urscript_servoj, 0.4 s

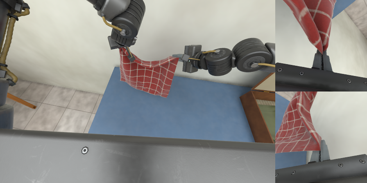R joints 87 53 -97 129 -29 -37 31, 557 -165 455, 69 49 -54, 57 10 82, 2. L joints 122 -3 -130 106 -67 -15 35, 610 118 472, 64 24 -73, -35 94 0, 2. Torso joints 936. Base. Head 3 60. Camera 117 3 854, 50 3 -87, 5 -100 0
servoj([1.5138, 0.9319, -1.7007, 2.2513, -0.4983, -0.6508, 0.5358]) # right
rq_move(251) # right
servoj([2.1226, -0.0465, -2.2771, 1.8454, -1.1675, -0.2615, 0.6084]) # left
rq_move(250) # left
set_torso([0.936])
set_base([0.000, 0.000, 0.0000])
set_head([0.0513, 1.0482])

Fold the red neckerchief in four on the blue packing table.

servoj([1.5977, 0.8903, -1.7189, 2.2594, -0.6491, -0.6677, 0.6443]) # right
rq_move(247) # right
servoj([2.1086, -0.0452, -2.2775, 1.8342, -1.1563, -0.2600, 0.5844]) # left
rq_move(255) # left
set_base([0.000, 0.000, 0.0001])
